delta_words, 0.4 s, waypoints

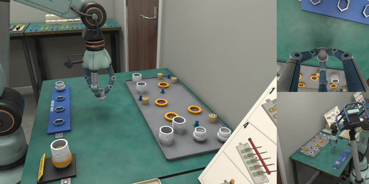R -133 357 695, 1 100 0, 7 0 100, 25, tips 0 -21 146, 17 9 146, -19 11 146. Base. Camera 444, 0 46 89, 100 0 0

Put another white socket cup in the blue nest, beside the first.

R left 126 down 4 away 54 ccw 6 tipleft 1 close 15t500511495i483491491m517491492 B500500500
